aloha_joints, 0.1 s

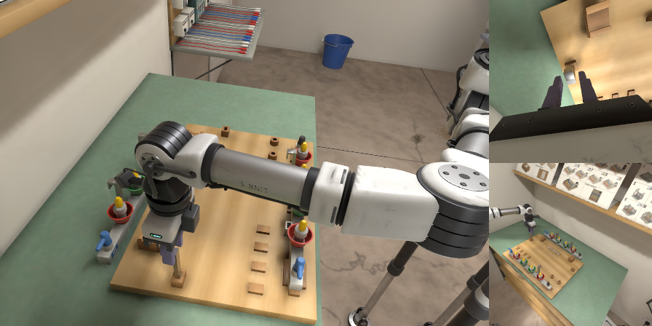R joints -66 96 96 81 83 85 -10, 773 262 123, 0 0 -100, -6 -100 0, 30. Torso joints 653. Base. Camera 638 628 652, 5 -77 -64, -99 -14 9
[-1.158, 1.684, 1.671, 1.409, 1.444, 1.489, -0.177, 0.27, 0.653, 0.000, 0.000, 0.000]

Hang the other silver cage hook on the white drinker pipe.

[-1.158, 1.671, 1.682, 1.412, 1.455, 1.475, -0.180, 0.27, 0.653, 0.000, 0.000, 0.000]
